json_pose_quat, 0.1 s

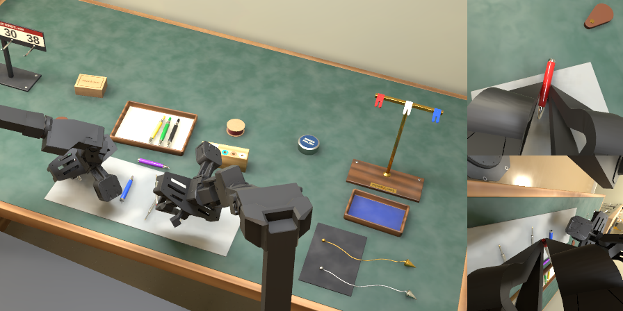R 341 -126 86, 9 72 -69, -37 66 65, 5. L 398 125 14, 19 46 -87, 91 -41 -1, 9. Camera -502 -581 1220, 66 24 -72, 40 -91 6
{"right": {"position": [0.341, -0.126, 0.086], "rotation": [0.116, -0.156, 0.905, 0.379], "gripper": 0.005}, "left": {"position": [0.398, 0.125, 0.014], "rotation": [0.146, -0.811, -0.526, -0.213], "gripper": 0.009}}

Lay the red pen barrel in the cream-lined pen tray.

{"right": {"rotation": [0.116, -0.156, 0.905, 0.378], "gripper": 0.001}, "left": {"position": [0.400, 0.118, 0.033], "rotation": [0.130, -0.799, -0.557, -0.187], "gripper": 0.005}}
